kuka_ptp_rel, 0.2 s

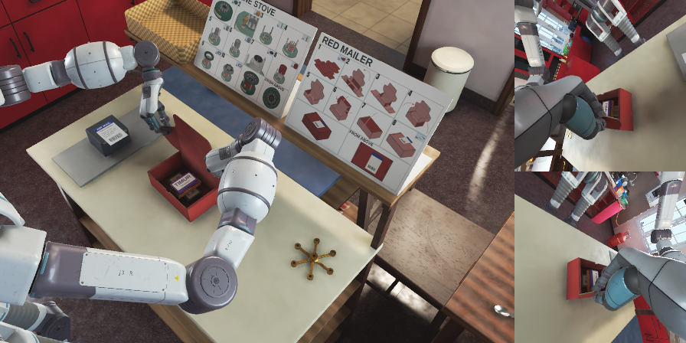R joints 62 36 -49 81 99 -91 -116, 696 -148 191, 26 32 -91, -78 62 0, 0, tips 21 46 153, 31 60 154, 9 56 79. L joints 67 35 -56 76 103 -92 -124, 703 141 185, 22 -35 -91, 86 51 1, 0, tips 21 -49 151, 29 -66 152, 6 -72 154. Torso joints 547. Base. Camera 84 -883 1302, 47 45 -76, 69 -73 0

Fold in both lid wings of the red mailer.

R: PTP_REL {A1 -3.04, A2 3.18, A3 0.75, A4 6.93, A5 -2.60, A6 9.78, A7 11.61}
R: SET_thumb({thumb_x 2.3, thumb_y -0.4, thumb_z 0.2})
R: SET_index({index_x -0.2, index_y 2.0, index_z 2.2})
L: PTP_REL {A1 -3.28, A2 3.25, A3 1.76, A4 7.11, A5 -1.84, A6 9.43, A7 11.86}
